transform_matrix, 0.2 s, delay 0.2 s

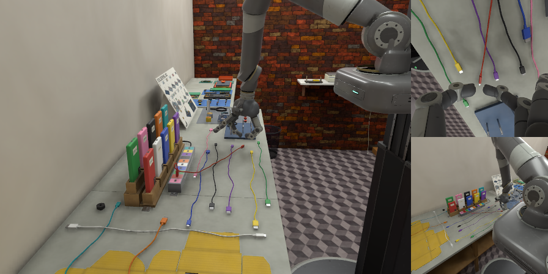R 411 -358 856, 6 -4 -100, 85 -53 7, 13, tips 0 -19 158, 30 123 159, 0 17 161, -30 125 157. Base. Camera 583 951 1338, 0 -94 -34, -100 1 -1
matrix: 0.531 0.846 0.056 0.411 0.848 -0.529 -0.038 -0.358 -0.002 0.068 -0.998 0.856; gripper: 0.013; thumb: 0.000 -0.019 0.158; index: 0.030 0.123 0.159; middle: 0.000 0.017 0.161; ring: -0.030 0.125 0.157
base: 0.000 0.000 0.000

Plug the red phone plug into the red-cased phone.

matrix: 0.530 0.846 0.056 0.416 0.848 -0.529 -0.038 -0.355 -0.002 0.068 -0.998 0.843; index: 0.030 0.125 0.157; ring: -0.030 0.124 0.157
